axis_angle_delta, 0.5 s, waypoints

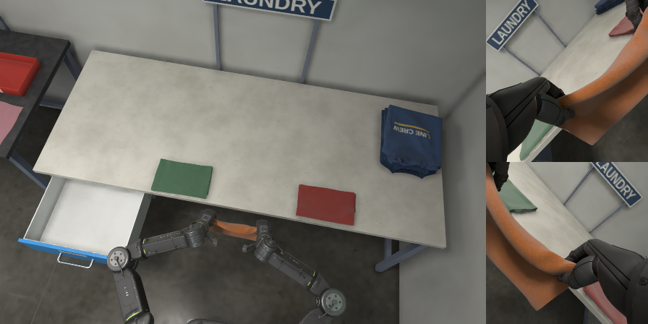R 571 -108 932, 18 3 -98, 97 17 18, 4, tips 14 30 105, 19 46 106, 4 46 104, -11 41 103, -23 42 92. L 572 97 932, 17 -3 -98, -97 17 -17, 1, tips 13 -34 103, 17 -48 106, 3 -47 105, -11 -42 103, -23 -42 92. Base. Camera 101 -90 2467, 45 6 -89, 18 -98 2

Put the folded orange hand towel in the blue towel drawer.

right position: 0.0 0.0 0.0; rotation: -0.55 0.83 -0.02 0.1; gripper: 0.0; thumb: 0.3 3.3 -1.7; index: -0.3 -1.8 -0.9; middle: 0.0 -0.7 -0.3; ring: 0.0 0.0 0.0; little: 0.0 0.0 0.0
left position: 0.0 0.0 0.0; gripper: 0.0; thumb: 0.4 -2.9 -1.6; index: -0.1 2.0 -0.9; middle: 0.1 0.9 -0.4; ring: 0.0 0.1 0.0; little: 0.0 0.0 0.0
base: 0.0 4.7 0.0
